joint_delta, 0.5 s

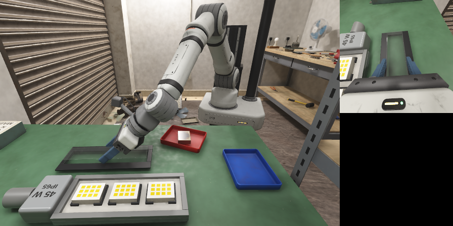R joints 13 43 86 -68 42 -74, 716 -290 31, 27 -70 -67, -93 -36 0, 56. Torso joints 390. Base. Camera 1037 32 362, -84 -31 -44, -34 94 -1

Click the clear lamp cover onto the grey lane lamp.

R463484426588566406490 B500500500
